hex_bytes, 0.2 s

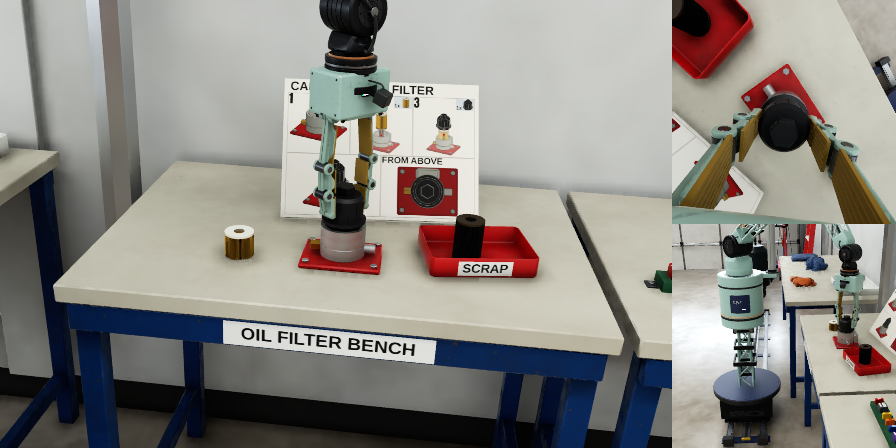R 37 498 1272, 1 100 -1, -75 0 -66, 69. Base. Camera 618, 2 40 92, 100 -4 0

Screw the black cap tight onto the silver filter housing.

8008008008057F5BF3AB6800800800
